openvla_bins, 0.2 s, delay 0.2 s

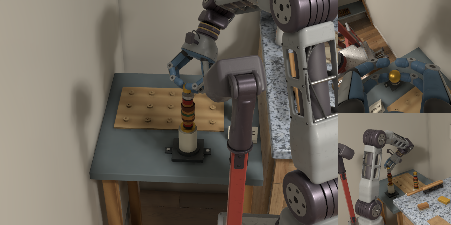R 38 -59 1463, -39 92 1, -82 -35 45, 9, tips 19 -17 129, 18 9 127, -18 18 130, -18 -19 130. Camera 1118, -2 -77 -64

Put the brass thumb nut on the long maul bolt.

128 128 128 128 128 128 71 128 124 129 128 136 129 128 134 129 128 121 129
